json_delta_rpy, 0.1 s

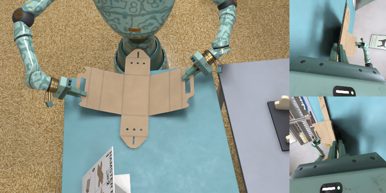R 509 -209 897, -1 86 -51, 0 -51 -86, 7. L 413 240 897, 51 -73 -45, -1 -53 85, 6. Base. Camera 1419 152 2285, -55 -5 -84, -4 100 -4

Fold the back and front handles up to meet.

{"right": {"grip": 0.03}, "left": {"grip": 0.07}}
